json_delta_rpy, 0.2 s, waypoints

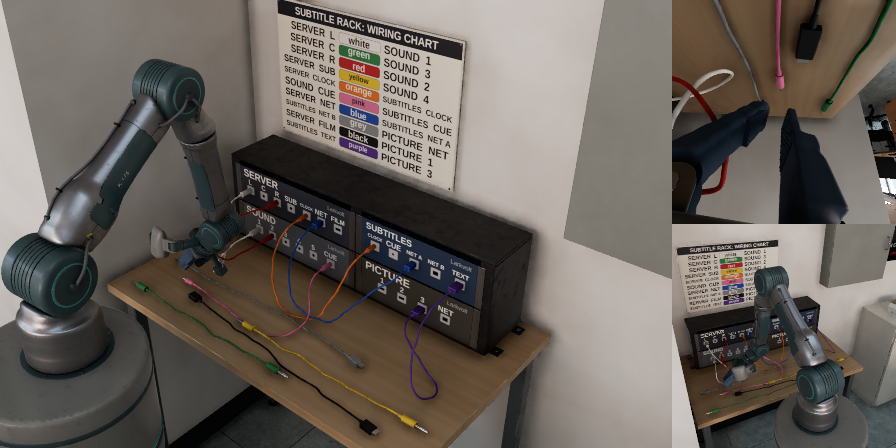R 519 100 78, 23 66 -72, -88 46 14, 20. Base. Camera -738 -980 1170, 76 40 -52, 46 -89 -1

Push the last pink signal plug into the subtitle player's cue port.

{"arm": {"position": {"x": 5.6, "y": 2.8, "z": -21.1}, "rotation": {"roll": 6.5, "pitch": -3.0, "yaw": 6.3}}, "base": {"forward": 0.4, "left": -0.6, "turn_left": 0.0}}
